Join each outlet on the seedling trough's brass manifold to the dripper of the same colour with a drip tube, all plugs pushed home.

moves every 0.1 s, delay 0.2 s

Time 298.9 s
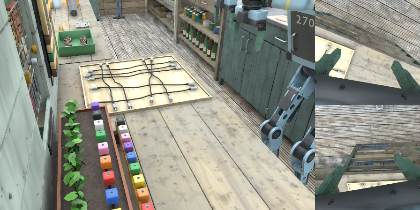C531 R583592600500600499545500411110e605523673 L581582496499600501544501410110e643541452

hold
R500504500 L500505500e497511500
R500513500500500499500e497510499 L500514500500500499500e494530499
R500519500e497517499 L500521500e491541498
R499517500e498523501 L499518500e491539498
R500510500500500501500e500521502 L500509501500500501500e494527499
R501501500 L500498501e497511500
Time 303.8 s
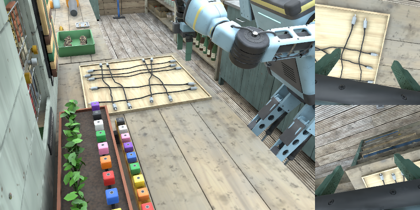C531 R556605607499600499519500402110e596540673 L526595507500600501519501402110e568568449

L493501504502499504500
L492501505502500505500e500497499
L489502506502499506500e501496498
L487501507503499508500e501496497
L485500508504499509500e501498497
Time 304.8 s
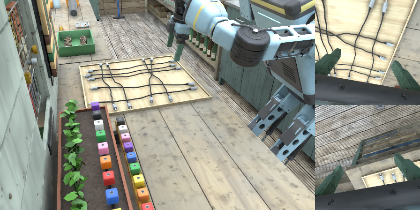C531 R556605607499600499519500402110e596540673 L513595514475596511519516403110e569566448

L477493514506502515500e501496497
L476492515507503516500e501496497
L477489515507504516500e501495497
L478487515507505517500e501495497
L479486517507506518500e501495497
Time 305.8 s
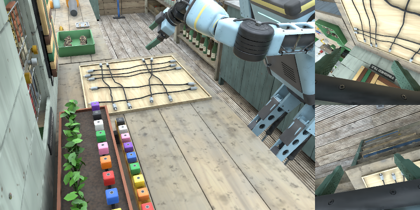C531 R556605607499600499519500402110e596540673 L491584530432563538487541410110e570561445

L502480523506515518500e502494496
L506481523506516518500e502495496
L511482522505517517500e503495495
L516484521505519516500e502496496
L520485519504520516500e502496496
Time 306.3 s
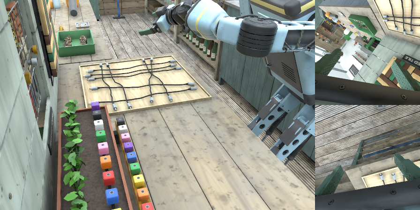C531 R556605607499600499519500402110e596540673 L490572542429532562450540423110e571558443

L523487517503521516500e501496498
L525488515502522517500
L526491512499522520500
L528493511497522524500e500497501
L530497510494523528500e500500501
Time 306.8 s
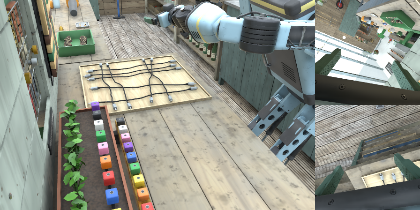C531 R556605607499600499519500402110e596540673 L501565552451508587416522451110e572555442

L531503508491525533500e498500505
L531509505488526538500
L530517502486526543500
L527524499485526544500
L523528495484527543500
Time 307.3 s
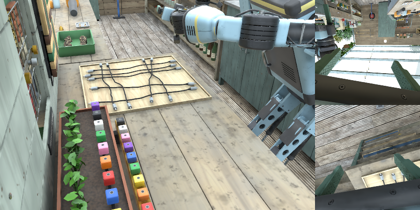C531 R556605607499600499519500402110e596540673 L519566557495508600410456499110e571553445

L518532490483527542500
L513535485484528539500e497495512
L509534480484528536500e496496512
L504534476483528533500e497495512
L500531472482528529500e498494512
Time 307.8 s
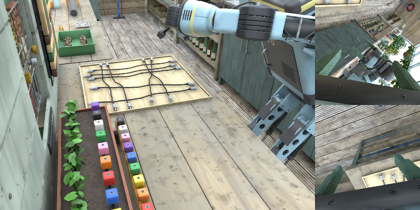C531 R556605607499600499519500402110e596540673 L529581553522541588471416547110e570550450

L496528469482528526500e498493513
L492524466482527523500e498492511
L490520464482526519500e498493511
L489515463482525516500e499494510
L488511463482523514500e499494509
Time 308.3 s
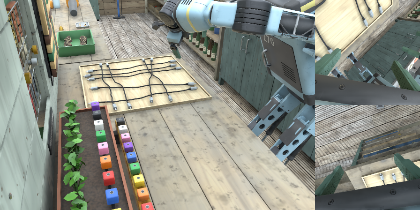C531 R556605607499600500519500402110e596540673 L527598535527583550549444567110e569546457

L487507464482521511500e499496509
L487503465482519509500e499496509
L488500467483518507500e499497508
L489497469484516505500e500496507
L490494473485514504500e500495508
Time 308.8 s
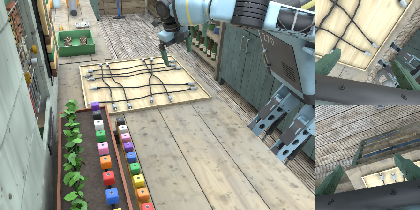C531 R556605607499600499519500402110e596540673 L521603518519597513581477554110e568544460

L491493476486512503500e501496506
L492493478488510501500e500498506
L493491480489508501500e500497505
L494493484490507501500e500498505
L495494487492505501500e500499503
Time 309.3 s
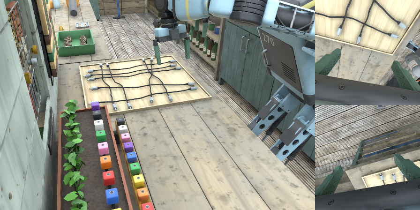C531 R556604607499600499519500402110e596540673 L516600503512598482594495535110e568542464

L496495490494504500500
L498496492496503500500
L499497496497502500500
hold
hold
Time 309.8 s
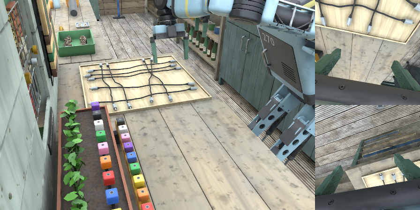C531 R556605607499600499519500402110e596540673 L513596496509594468597500526110e568541465

L500500499
hold
R499500500500501500500
R498500501499502500500
R498500502498503500500
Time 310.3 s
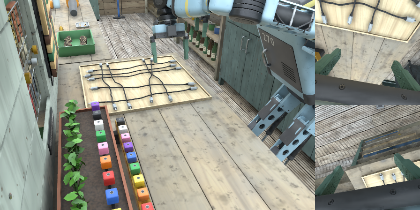C531 R556605607499600499519500402110e596540673 L513596495509594467597500526110e568541465

R497500503498505500500e504505503
R495499504497506500500e505503502
R494499505496507499500e506507504
R494500505496508499500e506509505
R494501505496509499500e506510505
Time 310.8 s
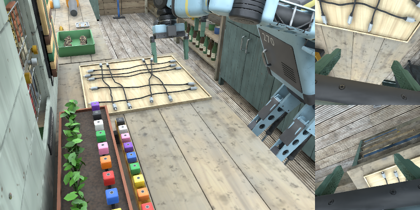C531 R554604608499600495511495401110e598543675 L513596495509594467597500526110e568541465

R493501505494510499500e507512505
R492501505494511499500e507515506
R491502504493512498500e505517505
R490503504492512497500e504518504
R489503503492512498500e503518503
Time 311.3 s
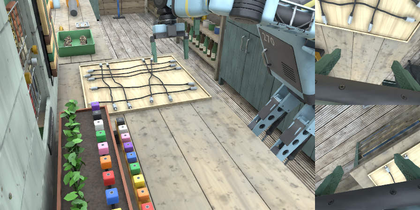C531 R551604611500599486494486401110e601548677 L513596495509594467597500526110e568541465

R489504501492512497500e503519504
R489505500491512496500e500522502 Le500500500
R488506498490511496500e498524501 Le500501500
R487505495490511496500e495523500
R487506492490510494500e492524498
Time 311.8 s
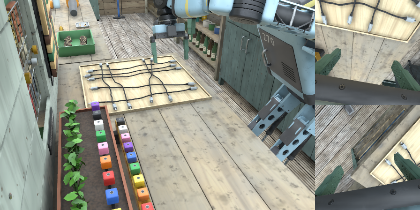C531 R544607612501595468468470410110e602562679 L513596495509594467597500526110e568541465

R485506490490509494500e488523495
R484506488491508494500e488521495
R485509484491507493500e485522493
R484505481492507493500e482519491
R483504479493506493500e479515489
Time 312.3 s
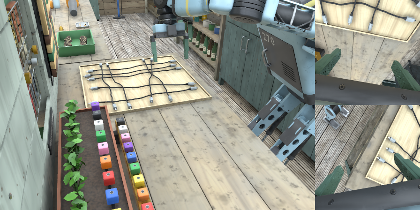C531 R536610606504587451450459424110e596575676 L513597495509594467597500526110e568541465

R483504477494504493500e476514487
R483503475495503493500e474511485
R484501473496503493500e473507483
R484499472497502493500e472502482
R484498472499501493500e472500481
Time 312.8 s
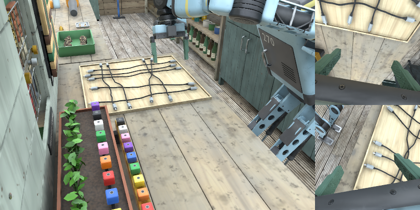C531 R527612594511579440438459433110e582581669 L513596495509594467597500526110e568541466

R484497472501501494500e472495480
R485496473502501495500e473491480
R485495474503501496500e473486479
R485495476505502496500e476486479
R485494479508502497500e477482478
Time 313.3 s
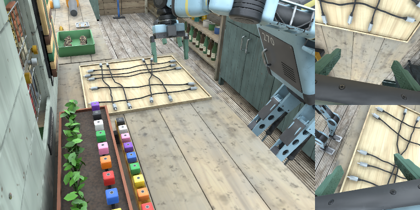C531 R519611580519577440432466435110e570579660 L513596495509594467597500526110e568541466

R485497483510502498500e478479477
R484499488513504500500e480477477
R483501494517505501500e482475476
R481503501520506502500e484475476
R479504507521507503500e486475476
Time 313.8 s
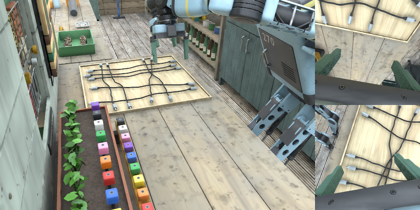C531 R510609570520587455427482434110e555566645 L513596495509594467597500526110e568541466

R479503512523508505500e489475477
R478499517524509507500e491476478
R478497521524509508500e492478478
R478494522523509509500e494481480
R478489522522510510500e496480481
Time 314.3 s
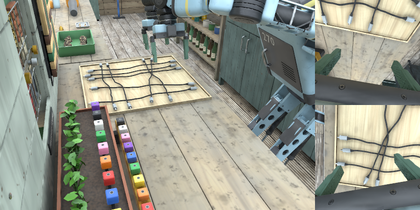C531 R499610576509599492418503443110e549554632 L513596495509594467597500526110e568541466

R481487523520510510500e498482484
R482483521518508510500e498483484
R484485519516508509500e499487486
R487484516514507509500e499489488
R489483513511505508500e500488490
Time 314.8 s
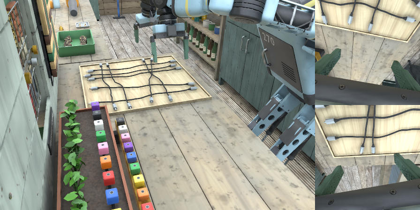C531 R488604588493595530409506460110e547544623 L514597495509594467597500526110e568541466

R492487511509504507500
R493489508507504505500
R496494505504502503500
R498496502502501502500
hold
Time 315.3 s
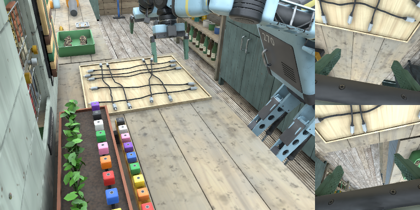C531 R483596594486587547405501470110e548540619 L514596495509594467597500526110e568541466

R500500500
hold
hold
R500504500 L500503500e498507498
R500512500500500499500e496519504 L500511501500500499500e496519497
R500521500e493534507 L500521500e494530494
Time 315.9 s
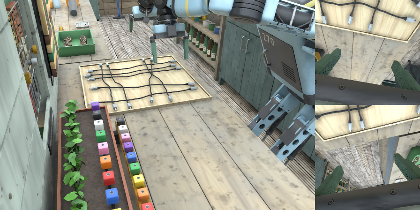C531 R483596594485587548405500470110e547540619 L513597496509594467597500525110e568542465

R500526501e494538508 L499525500e494532493
R499523500e495535506 L499523500e495530493
R500519500e495533505 L500519500e496527495
R500514500e496529504 L500514500e497525495
R500508500e497525504 L500508500500500501500e497521496
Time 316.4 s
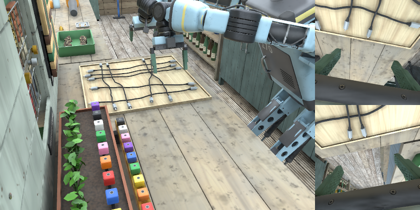C531 R483608594486587548405501470110e545556622 L513608496510594467597499526110e565555463

R500501500500500501500e499514503 Le499510497
hold
hold
hold
L500501500
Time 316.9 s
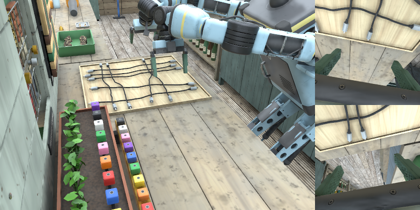C531 R483610594485587548405499470110e544566624 L513610496509594467597500526110e564563461

R500509500500500499460 L500508500500500500460
R501523500500500499460e499503500 L500523500500500500460e500502500
R500534500500500500460e499506500 L500534500500500500460e500501500
R500535500500500500460 L500534500500500500460e499506500
R500527500500500500460 L501526500500500500460e498510499
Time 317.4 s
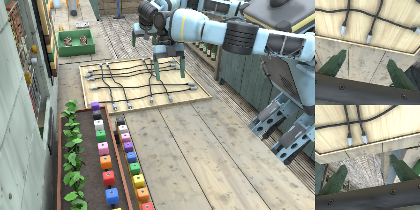C531 R483619594485587548405500470077e543568624 L513619496509594467597500526074e564564461

R500514500500500500467 L501513500500500500470e499505500
L500503500
hold
hold
R500500500
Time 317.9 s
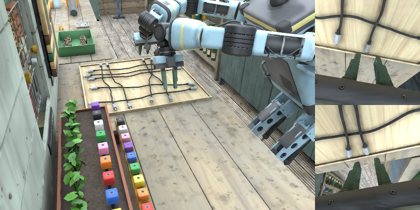C531 R483626594485587548405500470030e543571624 L513626496509594467597500526030e564566461

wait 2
R500510498500499500500 L498511501501503500500
R500520496 L497521502501506500500
R500523496 L498523501500505499500
R500519498 L499519501500503500500
R500514500 L500514500
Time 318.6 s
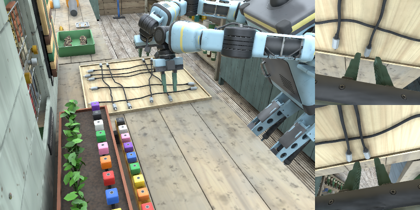C531 R483630593485587548405501469030e543573623 L513631496507594467598500521030e563569461

R500510501 L501510500
L500505500
hold
R500500500500500501470 L499500500500500500470
hold
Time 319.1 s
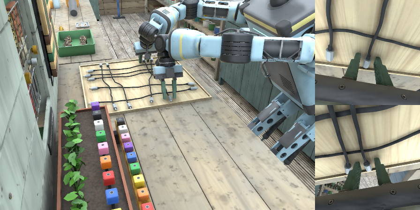C531 R483637593485587548405501469030e542576623 L513637496507594467598500519030e563572461

L500501500
hold
hold
hold
hold
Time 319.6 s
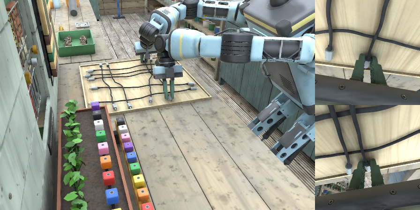C531 R483637593484586548405500469013e542576623 L512637496506594467598500519013e563572461

hold
hold
R501491498 L500492502
R502481494499500500500 L498481503
R502470485496502503500 L496468501502498503500
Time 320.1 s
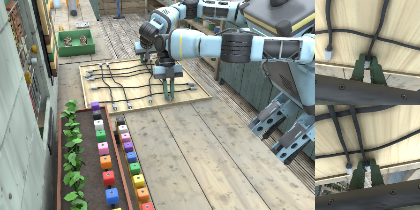C531 R483637593484586548405500469013e542576623 L512637496506594467598500519013e563572461

R503465476493504506500 L494462498505496506500
R504463462487508510500 L490458489508493511500
R504467451481512514500 L487459481511491515500
R504469442477514516500 L484459475514489517500
R504470438474515516500 L483459472517487518500
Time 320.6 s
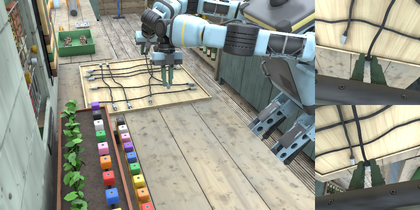C531 R484621582479590539404488476013e542569622 L510621495499596473597508525013e565564456

R504470437471516516500 L483460471519486518500
R504471438470516514500 L484461471519487518500
R505475438468516512500e498499491 L484467472520487517500
R504481439467516511500 L483475473522487516500e526506462
R504487439465516510500 L483485473524487516500
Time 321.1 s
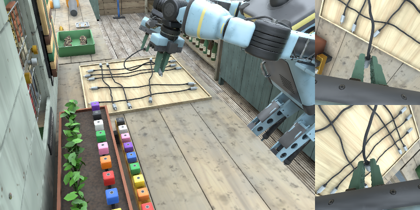C531 R486604549458591502411459518013e542567617 L501598480470595501582525552013e577557432

R504491440462516508500 L484490474526487516500
R505494441461514506500 L485495473527488515500
R504493443462512505500 L485493474527490514500
R504494453468509503500 L488494479523492511500
R503495467477506502500 L491496485517495507500
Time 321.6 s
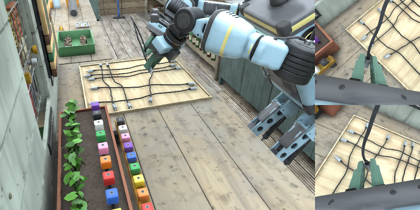C531 R489597516439569461430475567013e539574611 L492589465440574530558515580013e590566413

R502497484487503501500 L495498493508497504500
L499499498
L501500500500500500500
L500500500
hold
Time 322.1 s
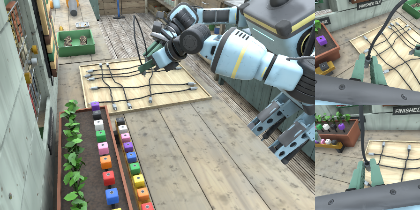C531 R490595501433550446437500578013e539584606 L488587458429557541550500587013e596574407

hold
B504502506
B514509521
B526518539
B534524552
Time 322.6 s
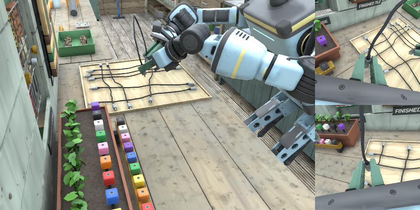C531 R490594499433550445436500577013e535584601 L489587456429557540549500587013e597574404

B536525554
B531521546
B520513530
B507504512
hold
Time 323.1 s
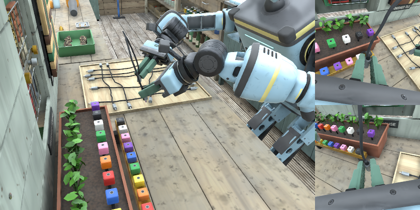C531 R485595457444551435424500565013e515584569 L491588414423557528534499594013e607574384

hold
hold
hold
hold
hold
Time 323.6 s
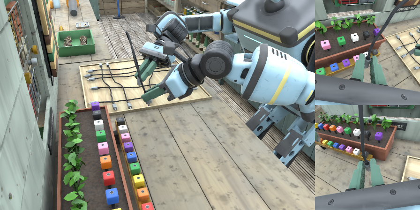C531 R486595454445550433423500564013e513584566 L492587411422557526532500595013e608573382

hold
hold
hold
hold
hold
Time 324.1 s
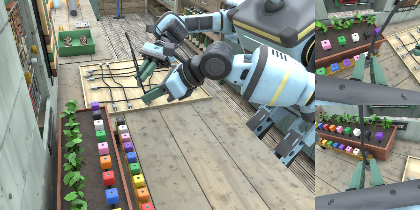C531 R486595453445550433423500564013e513584565 L492587410423557526532500595013e608574382

R496503493 L489501504501500502500
R492506485 L475502507502500505500
R487509477501500499500 L460504511502500508500
R483511471501500498500 L451505514503499510500
R483512469501500499500 L448505516503499510500
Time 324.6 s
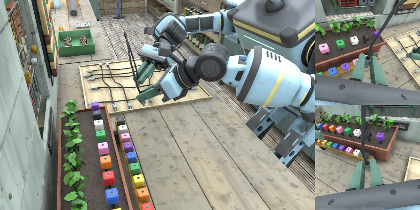C531 R484596449445551434423500564013e514584560 L485588412420553528532500595013e601576385

R483513470501500499500 L451506514503499509500
R485515474 L459509512502499507500
R487516479 L468511510501499506500
R490514486 L479511507
R494510491 L488510504
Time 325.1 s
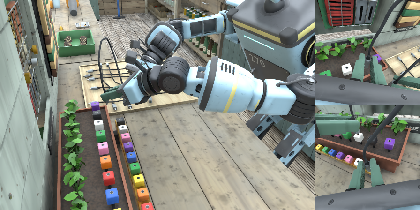C531 R474604434446553435423501564013e518586544 L460592420413539529531500595013e583583400

R497506496 L495505502
hold
L500500500
hold
hold
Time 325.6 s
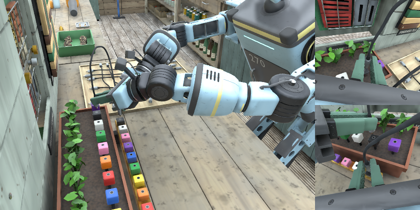C531 R472608430446553434423501564013e520588541 L456595421412538528531500595013e580584403

R499502499501500499500 L500503499500501499500
R499504498502500499500 L499505499
R500504498 L499505499
R500504499 L499504500
R499506500 L499505501
R499508499 L499507501
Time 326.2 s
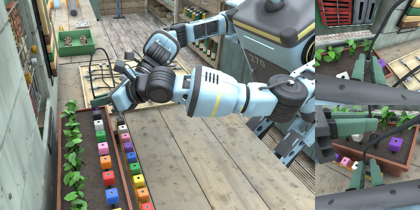C531 R472609430447555435423500564013e520587539 L455597421412538529532500595013e580585403

R500509499501500499500 L499509500500500499500
R500512499 L499511499500500498500
R500519499502500498500 L499520500499500497500
R500526499504499496500 L499529500499500496500
R499533498505499495500 L499538500499501494500
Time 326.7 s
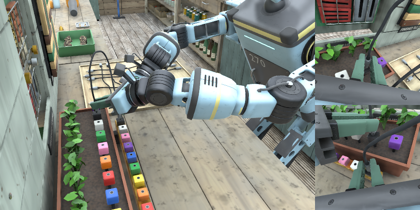C531 R471611430446555436423500564013e520589539 L455599421412538529532500595013e579587404

R499539498506500494500 L498543500499501492500
R499536498 L498544500
L498544500498501490500
hold
hold
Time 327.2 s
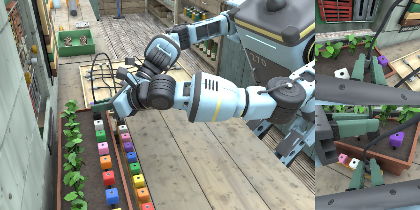C531 R472613430446554435423500564014e521590538 L455601421411536528531501595014e579589405

R499518498503500496500 L498523500499502493500
R499505499501500498511e497494503 L499507500500502496511
R500502499e498493501 L499503499
R499496499 L499494500
R502496501
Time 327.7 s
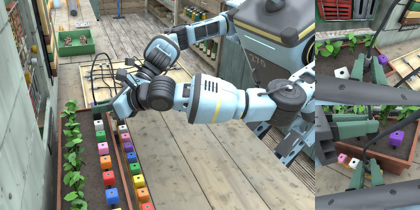C531 R472615430447555436423500564021e520590540 L455603421412537529532500595023e580590404

R502498502500500500500 L502498500
R503497504 L506498497
R506493509 L513495495
R512486514 L522490493
R516484518 L530487490500500501500e529490472
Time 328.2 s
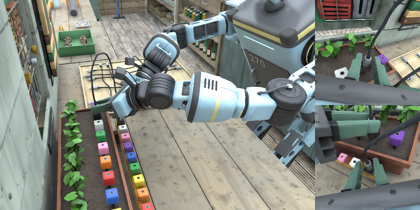C531 R472613430447555436423500564025e520589540 L456601421413539530532500595024e580588403

R515486518 L537489487e536490469
R513490517500500500500 L542492486e540494470
R512494515 L546495486
R511497515500500500506 L548497485500500499506
R509499519504499500500 L545499488497501497500
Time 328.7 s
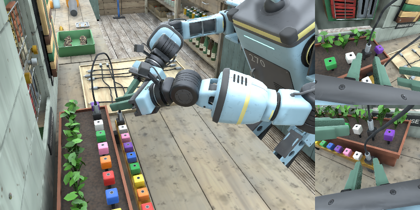C531 R480605440447555436423500564025e515586552 L475595414412538529532500595024e602583385

R507500527508498499500 L539502493493502495500
R504502540514496499500 L530506500488503492500
R501504551520495498500 L521510506482504489500
R500504558525493497500 L515512510479505486500
R500505562527492496500 L513514512478506484500
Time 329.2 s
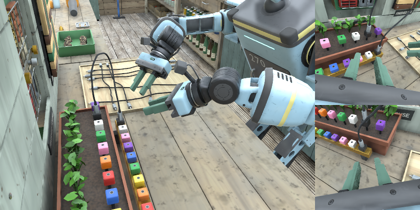C531 R484605456450565443420491560031e513581565 L496596410417550525535510593030e615579379

R499505564528491496500 L512513512477507483500
R499504562526491495500e501481526 L511512512478508483500e479480511
R500503551521492495500 L510510510483507486500e483483509
R500502537516494496500 L507507507488505490500
R500501519509497497500 L504504503494503494500
